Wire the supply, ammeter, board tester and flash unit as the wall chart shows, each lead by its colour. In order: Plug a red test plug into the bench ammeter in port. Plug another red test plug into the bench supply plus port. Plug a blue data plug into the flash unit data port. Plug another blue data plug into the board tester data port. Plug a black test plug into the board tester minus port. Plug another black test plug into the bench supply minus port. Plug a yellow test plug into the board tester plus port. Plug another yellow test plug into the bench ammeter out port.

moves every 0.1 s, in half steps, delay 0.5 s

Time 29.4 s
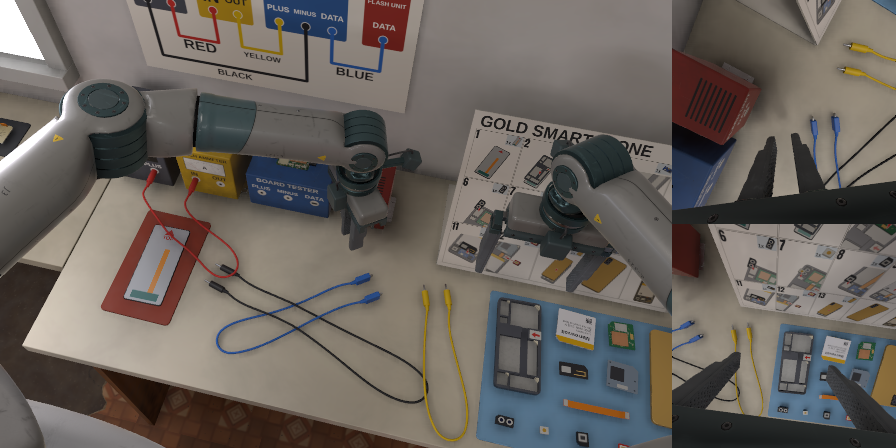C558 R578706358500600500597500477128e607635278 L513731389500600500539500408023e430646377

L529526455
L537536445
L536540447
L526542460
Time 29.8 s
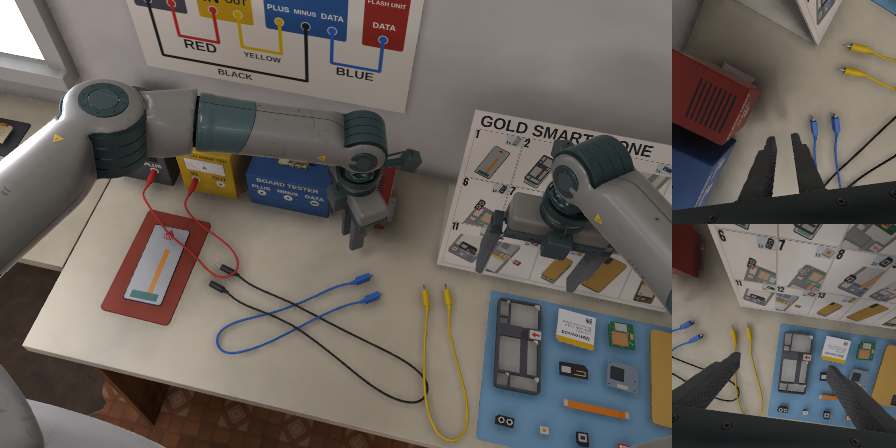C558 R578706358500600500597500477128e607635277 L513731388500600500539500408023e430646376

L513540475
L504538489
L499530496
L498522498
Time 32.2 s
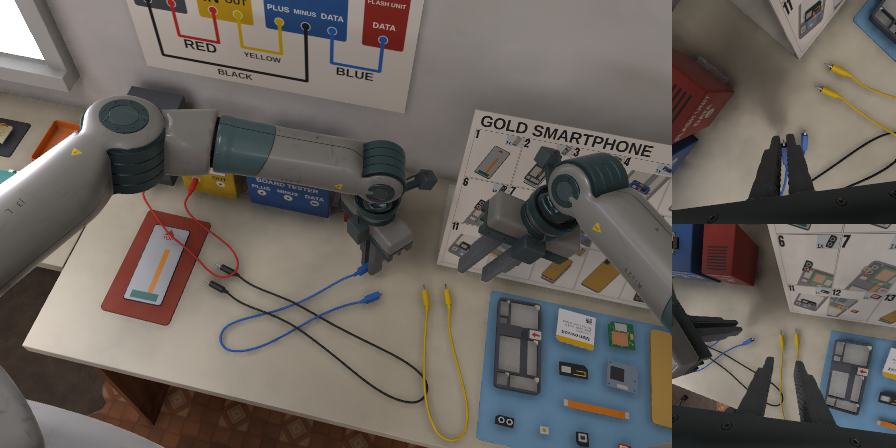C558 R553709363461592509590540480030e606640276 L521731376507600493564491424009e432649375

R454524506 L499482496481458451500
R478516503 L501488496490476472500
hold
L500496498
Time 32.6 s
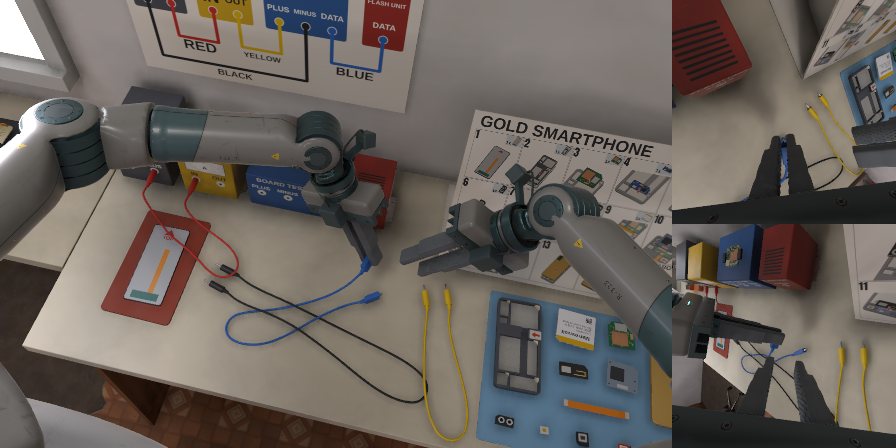C558 R531713367434574515572567484030e605648278 L521726376547586479578448464009e405662381

hold
hold
hold
hold
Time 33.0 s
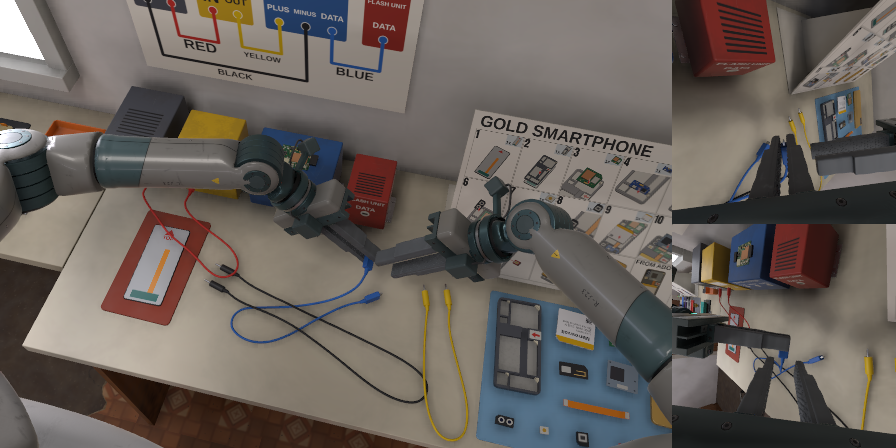C558 R525717368431571516569571484030e604652280 L522724376568571484569430484009e391672379

hold
R498498500
hold
hold
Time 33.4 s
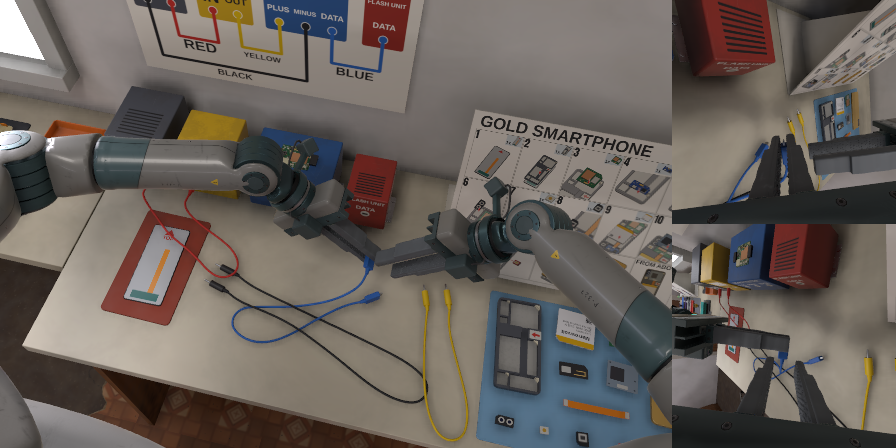C558 R525717368431571516569571484030e604652280 L521724376568571484569430484009e391672379

hold
R491502498
R484508499
R474516502
R470522502
R470522502 L498498498500500498500
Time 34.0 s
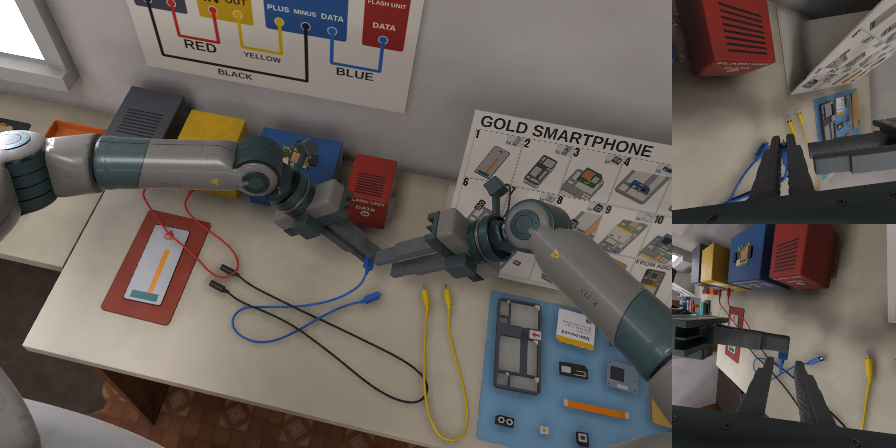C558 R525717368431571516569571484030e604652280 L522724376568571484569430484009e391672379

R472520502500498500500
R478516503
R486510503
R492504502
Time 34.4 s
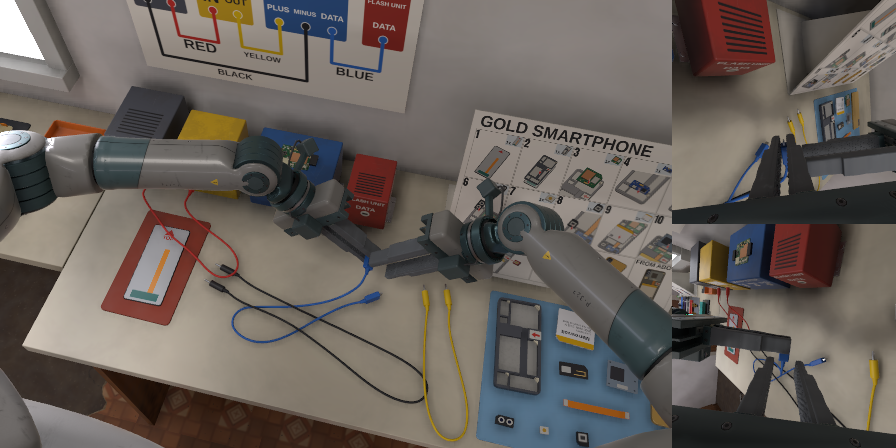C558 R521720369431571516569571484030e603654282 L522724376568571484569430484009e391672379

R496500499
hold
hold
hold
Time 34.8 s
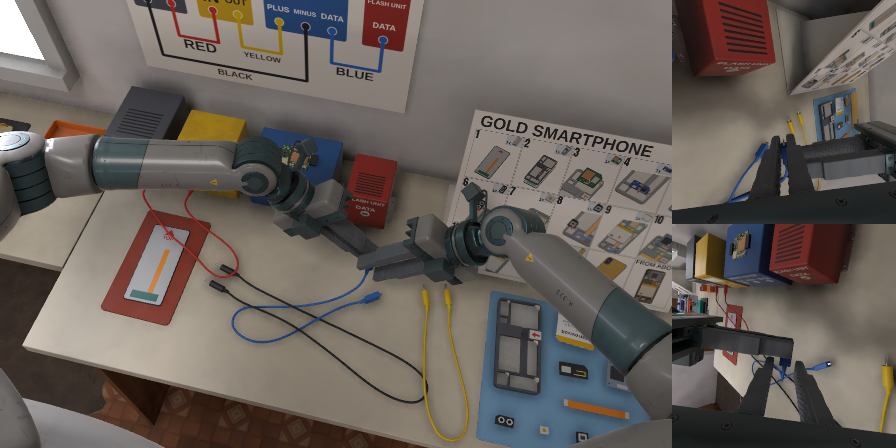C558 R518723370431570516569571485030e601656284 L522724376569571484569429484009e390672379

R498498498500500500470
hold
hold
hold
hold
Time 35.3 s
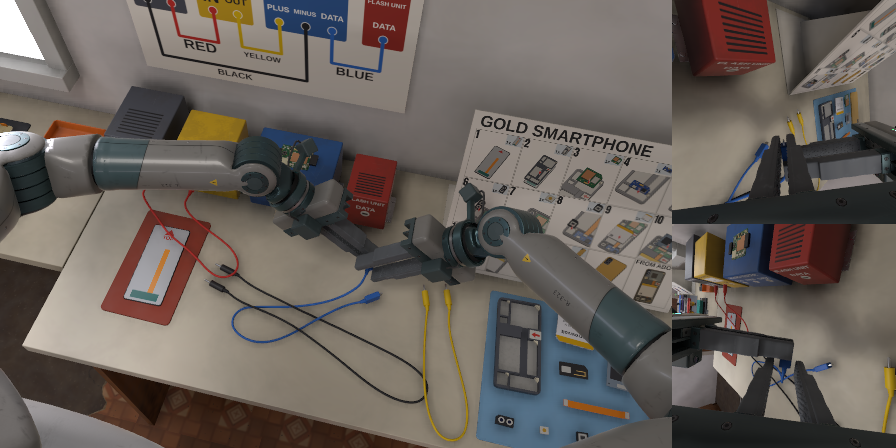C558 R518724369431570516569571485030e601656285 L522724376569571484569429484009e390672378

hold
L498498498500500500516
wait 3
L494492499
L484484501
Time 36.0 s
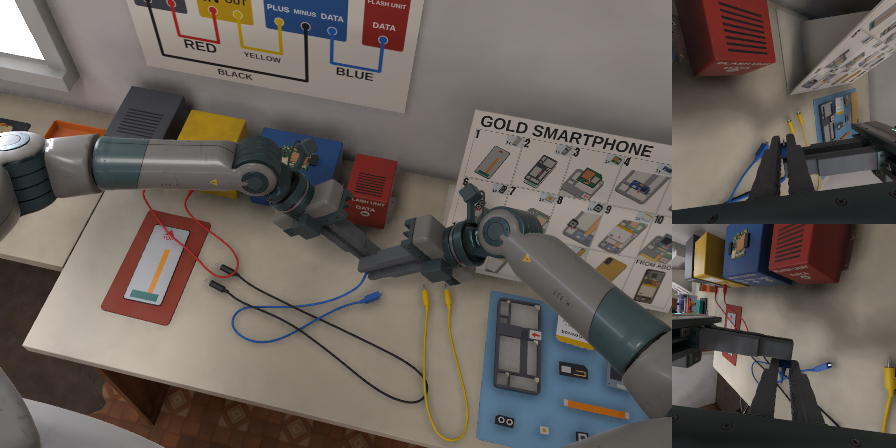C558 R518724369431570516569571485016e601656285 L521724376569571484569429484009e390672379

R498500500499500496500 L464472506502498502500
R497502505498500490500 L442462508503500505500
R494510522494500473500 L417462514503500514500
R494520548488500445500 L391474517505500525500
R493530573483500422500e428456669 L371486520508500535500
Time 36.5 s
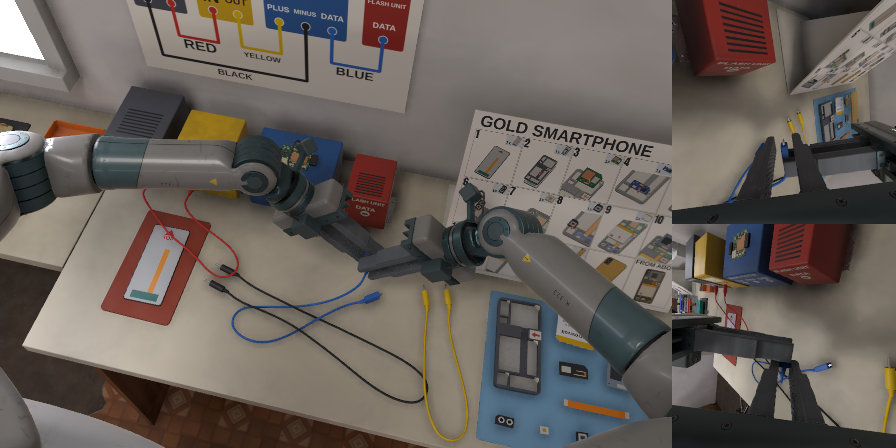C558 R518724369431570516569571485016e601656285 L521723376569571484569429484025e389672379

R495536589480500408500e396448699 L359494520509500541500
R499534588484500416500 L355496521509500543500
R500532578488500435500 L355496521509502543500
R501528559495500456500 L359496518508502545500
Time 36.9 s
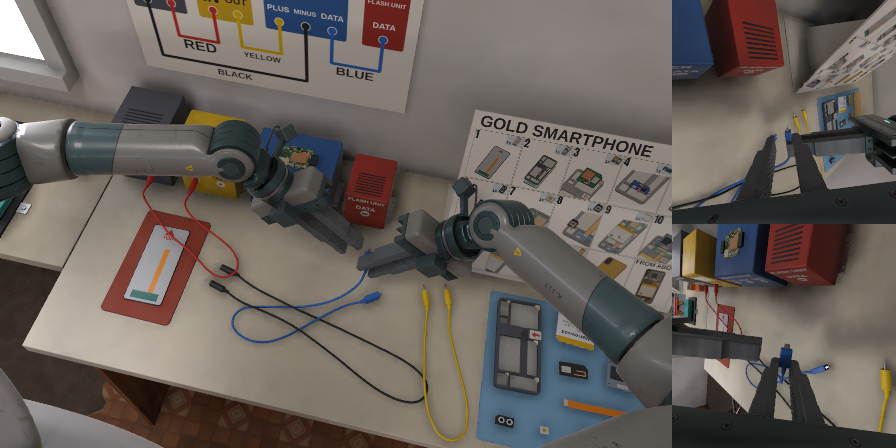C558 R517727375447584511582554482016e599654293 L504717379561578487576438483025e380664381

R499524541496500474500 L358496516508500545500
R499516525499500486500 L359496518510500545500e464438502
R501508512 L357496521510500545500e465444499
L373494519509500541500
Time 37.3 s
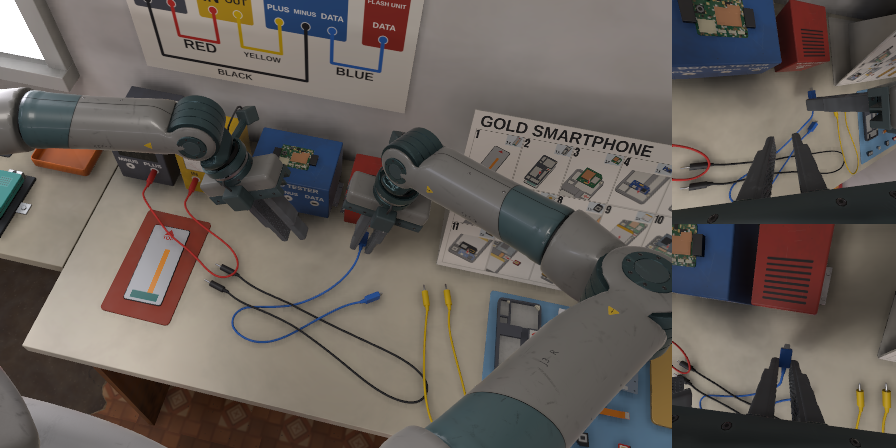C558 R517733389488599501597512479016e580647325 L482717383542590491588457480025e369652384

L397496514505500534500
L432496509503500522500
L464498504
L487498499501502506500
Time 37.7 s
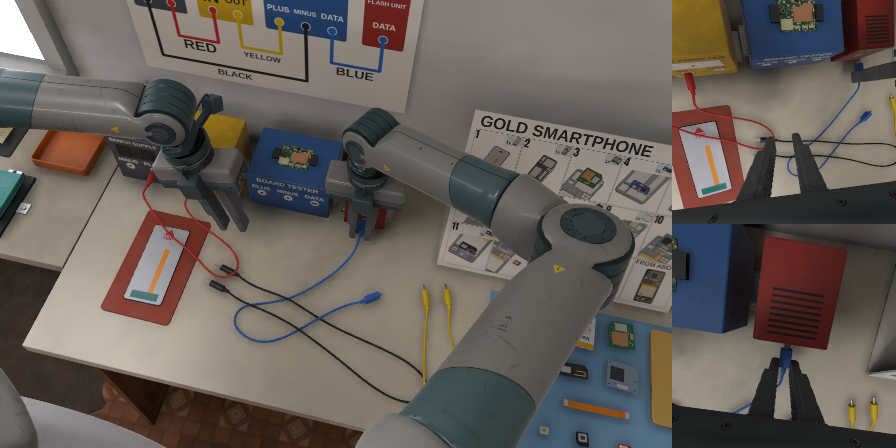C558 R517737395500600500598500479016e572647333 L456716387516599497596483478025e361641384

hold
hold
hold
hold
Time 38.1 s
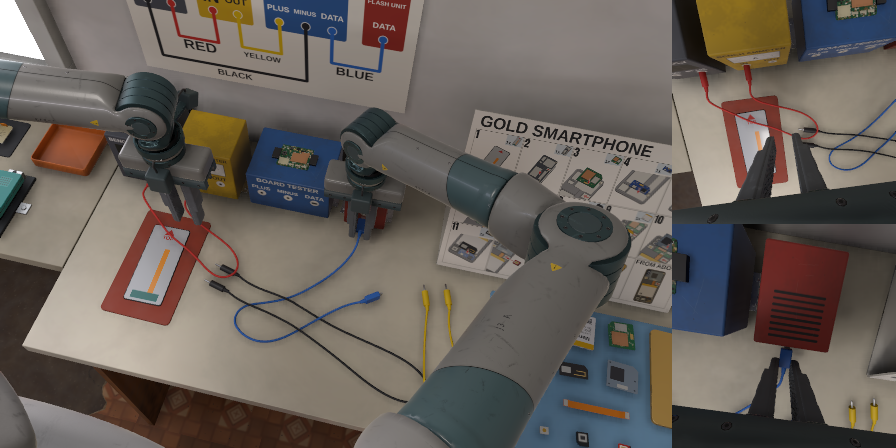C558 R517737395500600500598500479016e571647333 L442716389501600500598499478025e357637383

hold
L502500498
hold
hold
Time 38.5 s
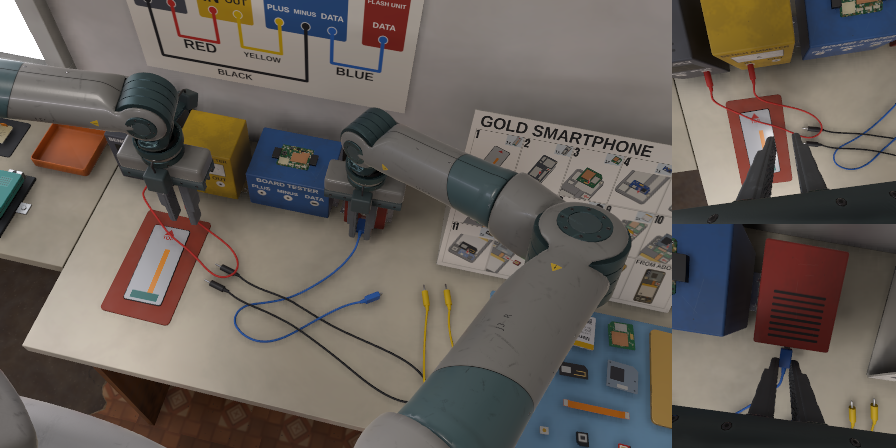C558 R517737395500600500598500479016e571647333 L441716389500600500597500477025e357637383

hold
R500496502500502500500
R504492507500504500500
R502492510
R502496508
R501500506
R501504504
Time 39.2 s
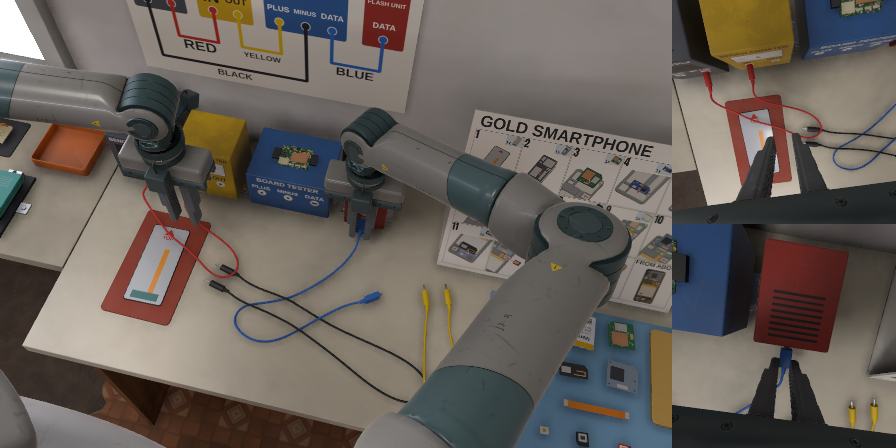C558 R517737395500600500598500478016e571647333 L442716389500600500597500477025e358637383

R501502504502502500500
R501502506
R503502512
R506500517
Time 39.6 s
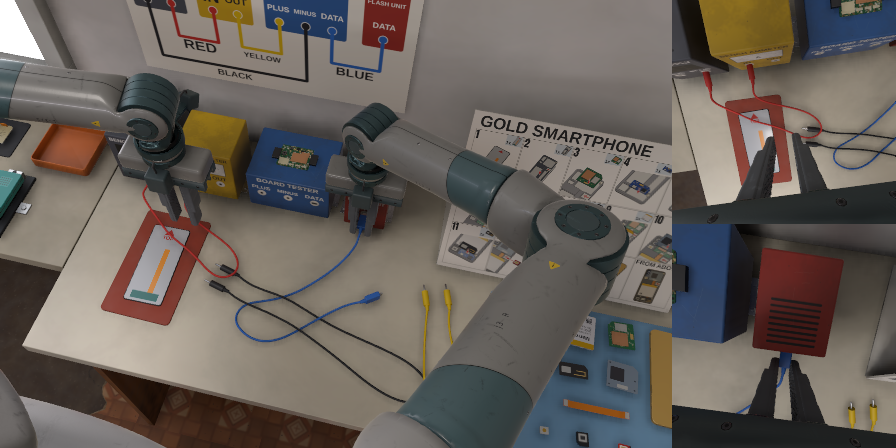C558 R517736397500600499597500477016e571647334 L442716389500600500597500477025e358637383

R506500517
hold
hold
hold
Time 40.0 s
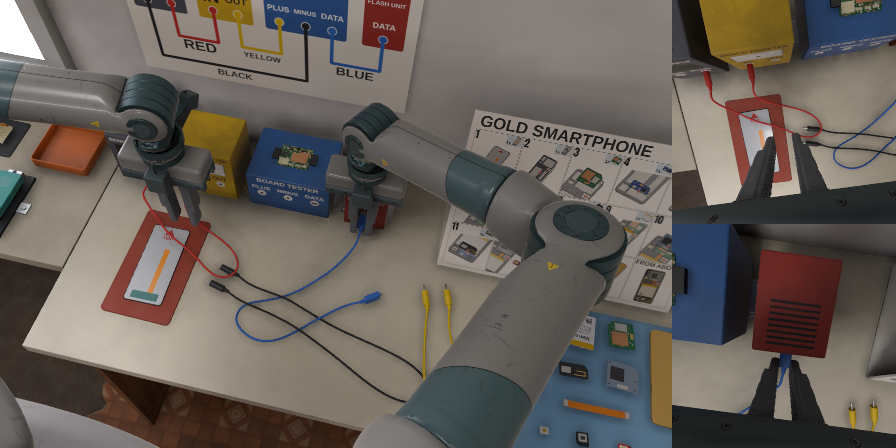C558 R517736397500600500597500476016e570647334 L442716389500600500597500477025e358637383

R503500514
R504500518
R504500520
hold
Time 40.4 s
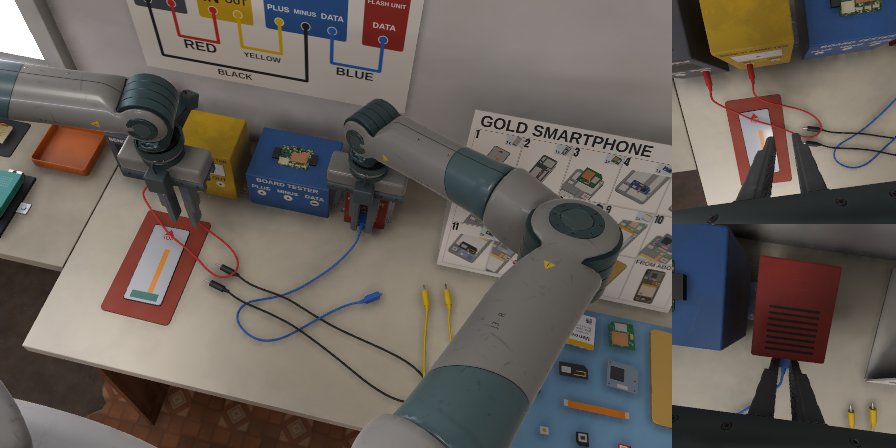C558 R518736398499600499597500476016e570647335 L442716389500600500597500477025e358637383

hold
R504498509
R503498503
R500498498506500499500
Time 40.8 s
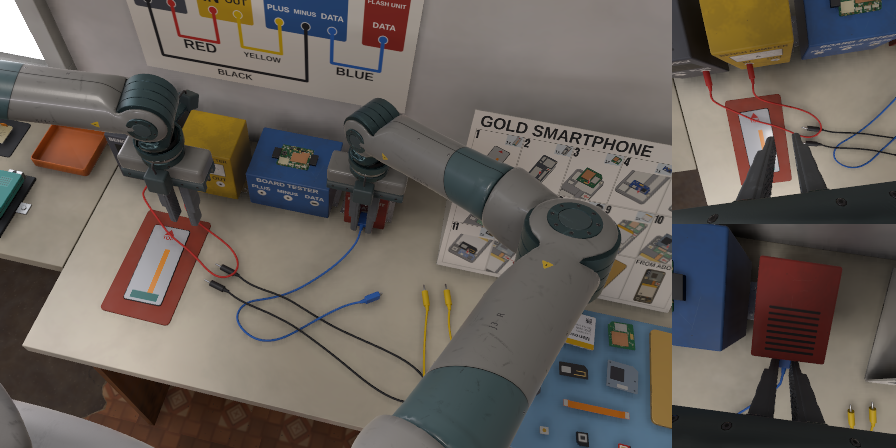C558 R518736399499600498597500476016e569648335 L442716389500600500597500477025e358637383

R499496496
R499496496
R499496496
hold
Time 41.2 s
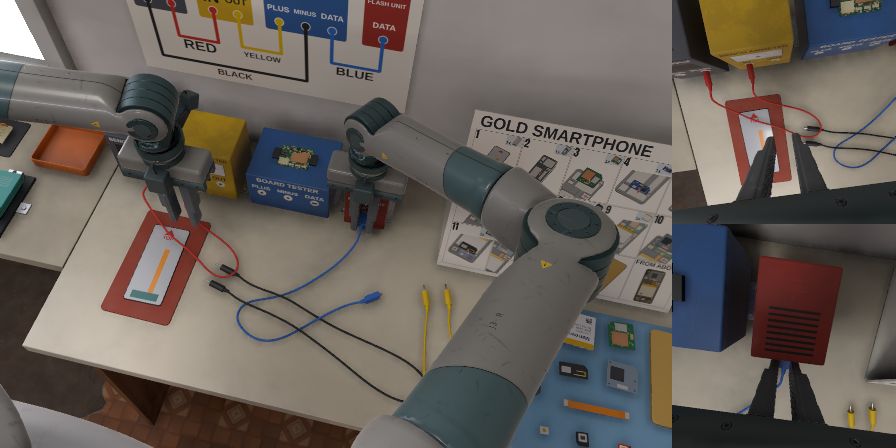C558 R518737399499600498597500476016e569648335 L442716389500600500597500477025e358637383

hold
R499496496500500500512
L500498498
hold
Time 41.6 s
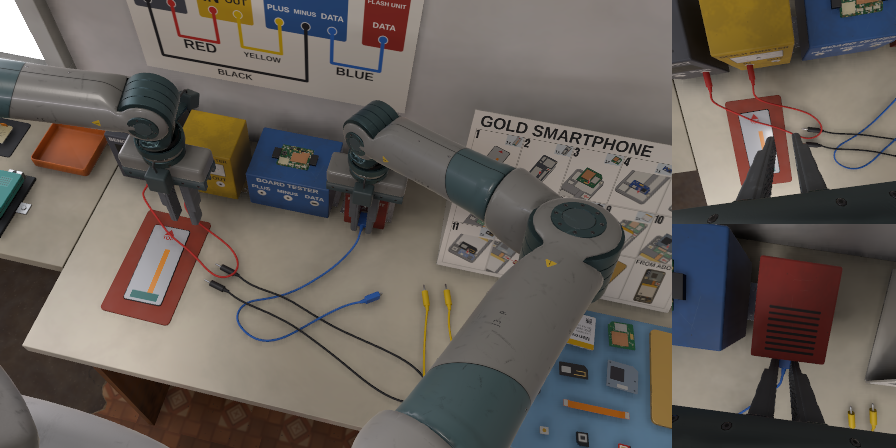C558 R518737399500600500597500477016e570647335 L442716389500600500597500477025e357637384

hold
hold
R500498500
R500490498
R498478492
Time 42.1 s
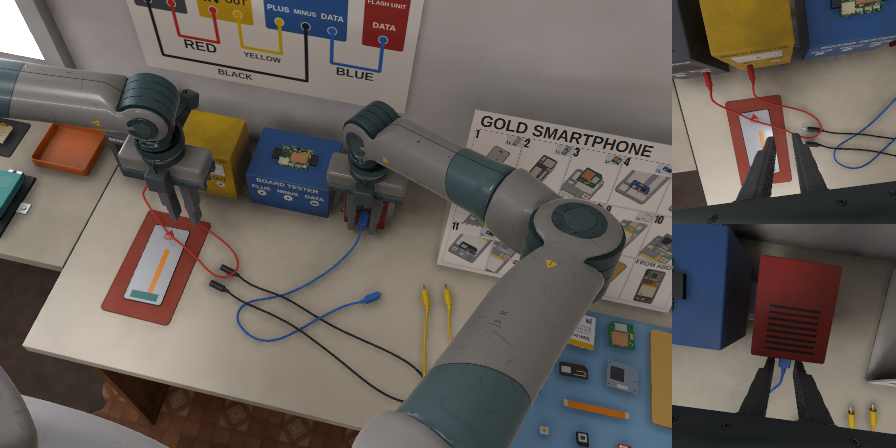C558 R518736398500600500597500477028e570647334 L442716389500600500597500477025e358637384

R498466480500508500500
R500460463500520500500
R508468453500542498500
R518484451500568500500
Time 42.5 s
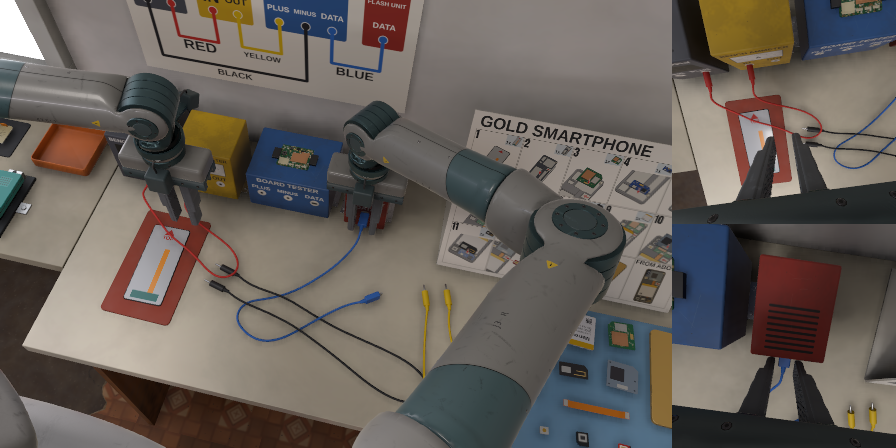C558 R518736398500600500597500477028e570647334 L442716389500600500597500477025e358637383

R529498455500588500500
R534504458500598500500
R531506463500592500500
R524504470500576500500
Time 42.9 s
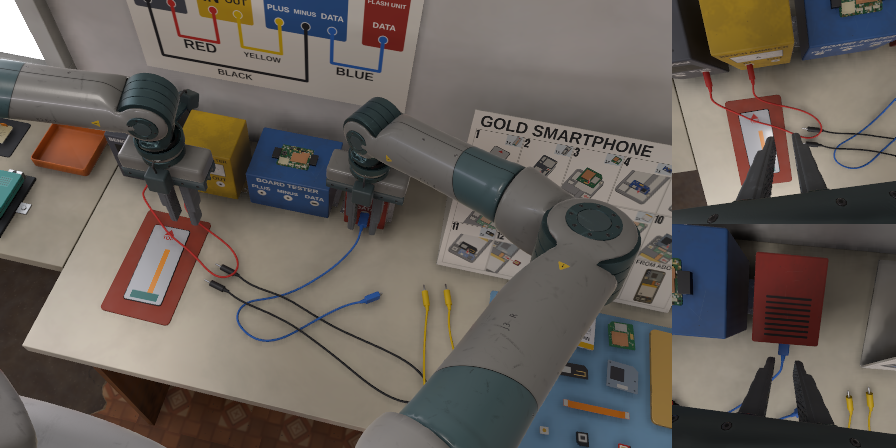C558 R518730393500600500594500465028e574644331 L442716389500600500597500477025e358637383

R516502480498550500500
hold
R501498496500508500500
hold
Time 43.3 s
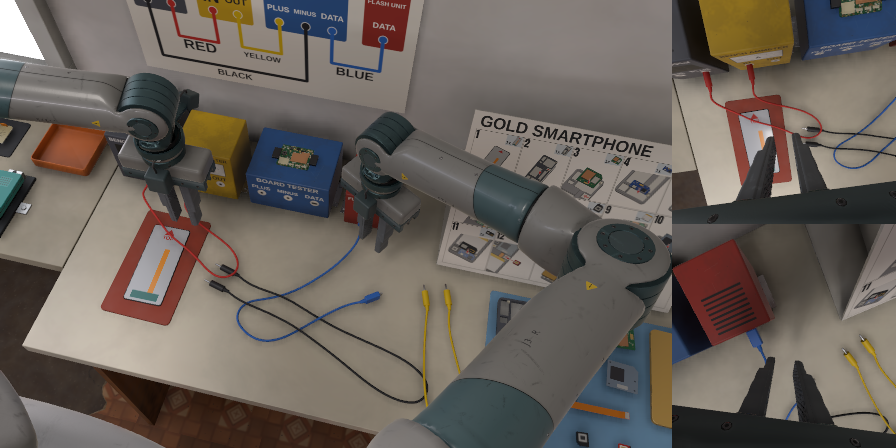C558 R524730386500600500559500420028e581646325 L442716389500600500597500477025e358637384

hold
hold
R499506484
R499514467e508504490
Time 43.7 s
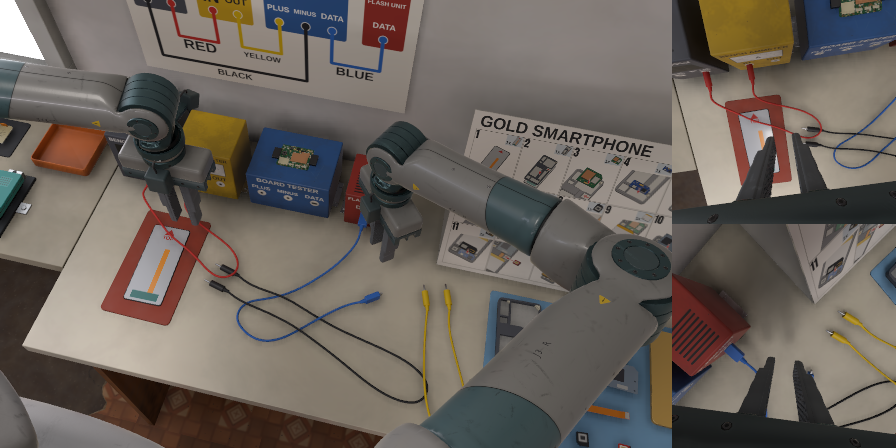C558 R526731383500600500540500408028e583646322 L442716389500600500597500477025e358637383

R498528443e516512478
R499534429e522516469
R499540431
R498540445
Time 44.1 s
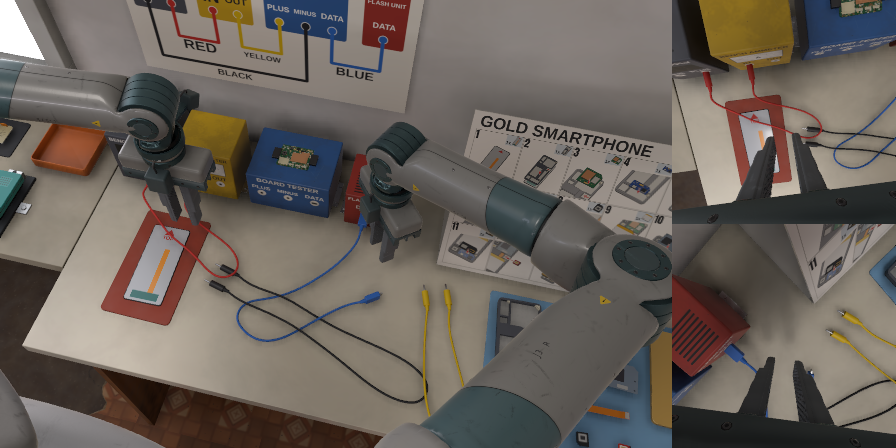C558 R526731383500600500540500408028e583647322 L442716389500600500597500477025e358637384

R497542468
R499540486
R499532496
R500522498500502500500
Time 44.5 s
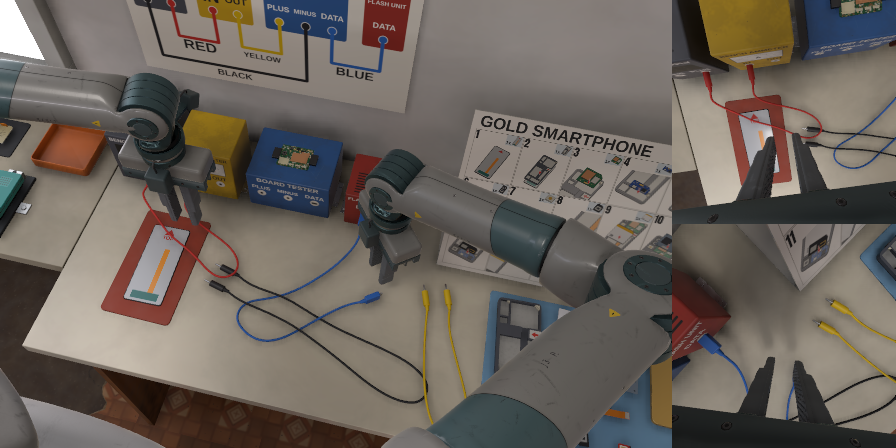C558 R526737372500600500540500408028e587649316 L442716389500600500597500477025e358637384

hold
R500504498
hold
hold
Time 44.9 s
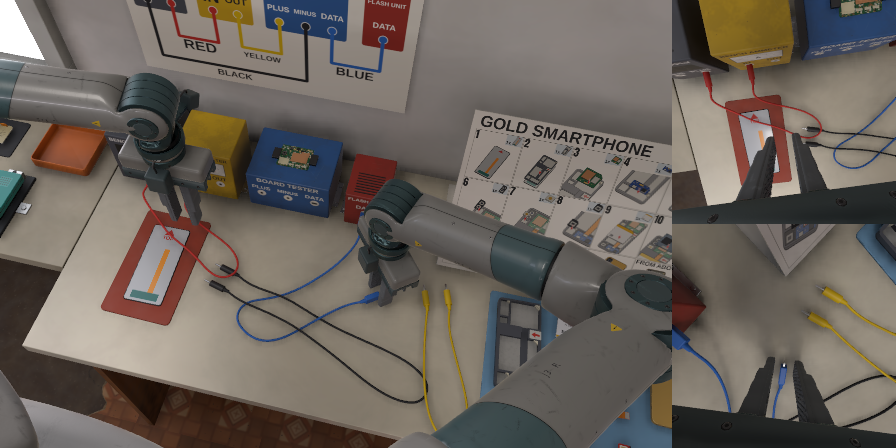C558 R526745368500600500540500408028e587653314 L442716389500600500597500477025e358637383

hold
R500498498500500500472
hold
hold
hold
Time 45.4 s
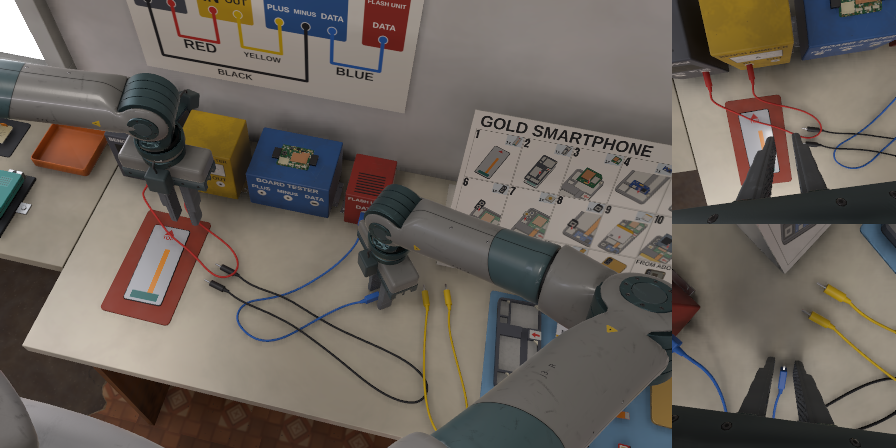C558 R526746368500600500539500408028e587654314 L442716389500600500597500477025e358637384

R498492498500498500500 L513498495499500496505
R496480501 L536496488497498486500
R495458505500488500500 L571494478495498475500
R492432510500474500500 L604492471492500465500
R489418515508458507500 L628490466491500457500e527540502
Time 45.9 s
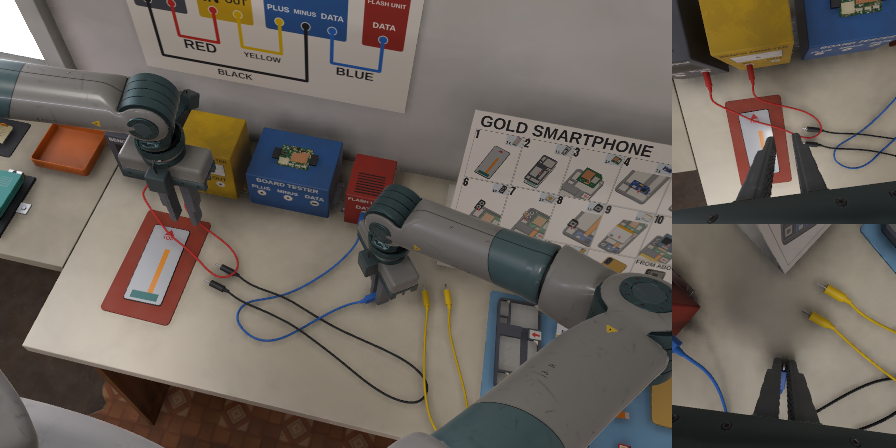C558 R526746368500600500539500408009e587654314 L442716389500600500597500477025e358637384

R485424517522444516500 L639488464490500453500e533548501
R486442519533438530500 L639488462489500451500e534554499
R485462517540436544500 L637488460490500453500
R485474516542438552500 L627488464490500455500
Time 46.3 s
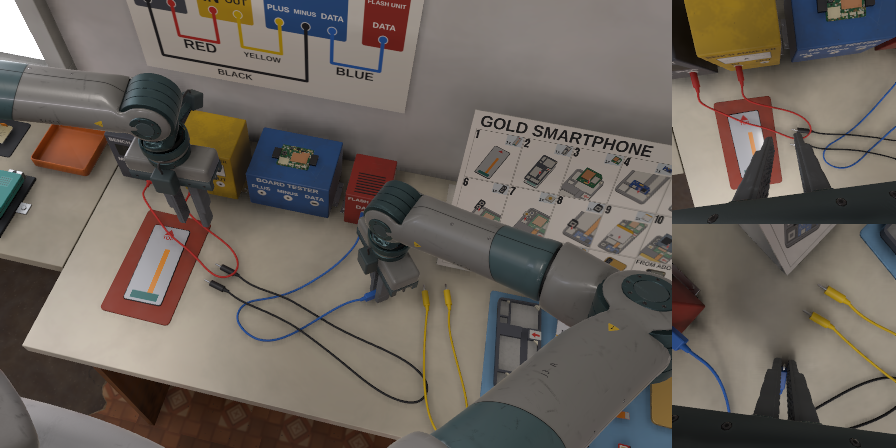C558 R525742368500600500543500410009e587651315 L450716387510599498597490478030e360641384

R486482513536444552500 L612490470491500459500
R489482515529452549500 L599492475494500462500
R489482515524456546500 L593496476495498466500
R490484512520460545500e498554472 L595504475494498471500
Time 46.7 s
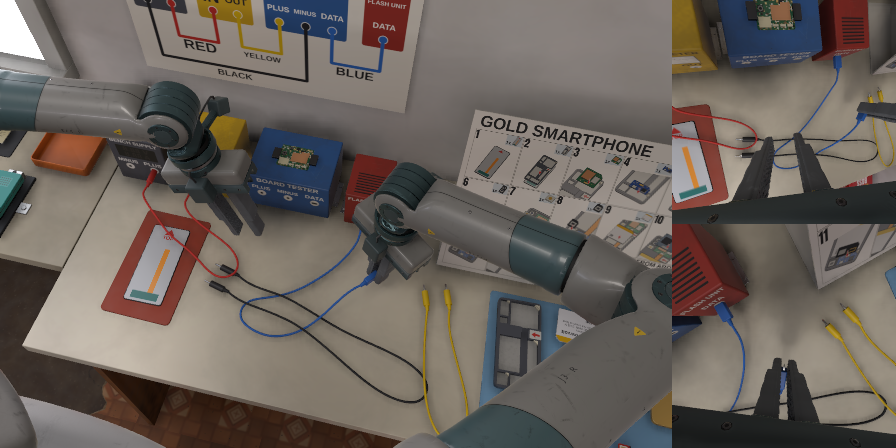C558 R523729372486598512571518431009e595646305 L475714381537592491590462480030e366649384

R491486508514468538500 L591514474495500475500
R495492503509480523500 L570522481496500482500
L542522487
L517512492
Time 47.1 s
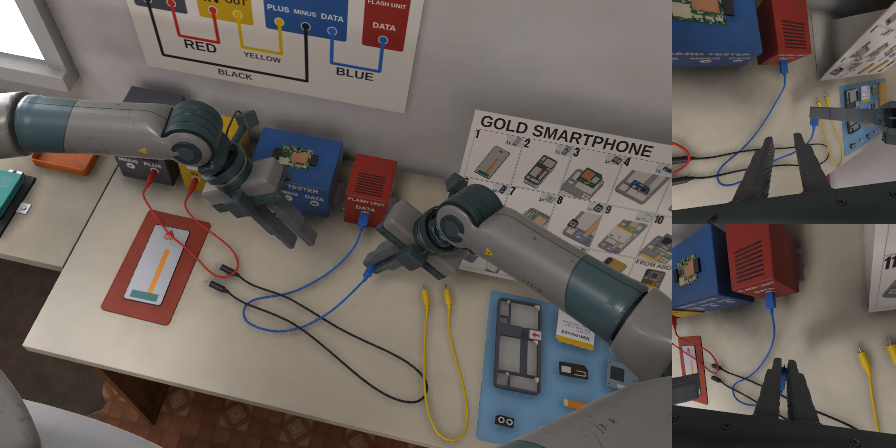C558 R521726375451585520577553465009e600651291 L496712375558580486578440482030e372660382

R496496499500500500500
hold
hold
hold
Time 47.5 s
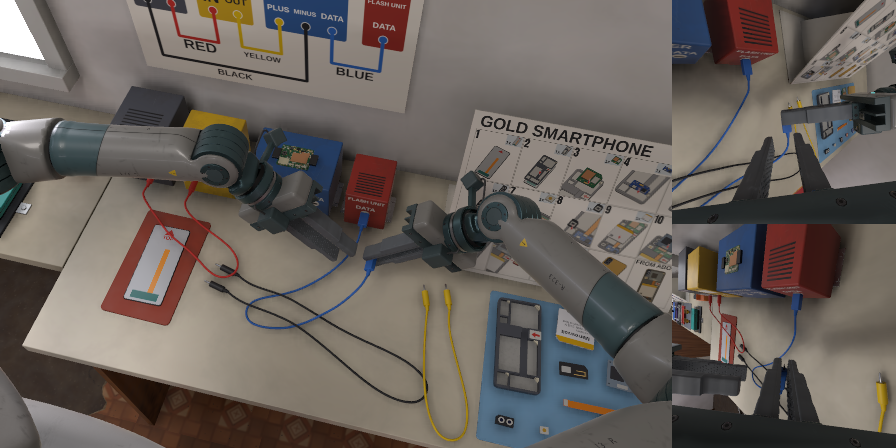C558 R520724376431571516569571484009e599657289 L511716371568571484570430485030e380668380

L503504497
L511510494502500500500
L520518489
L526522486
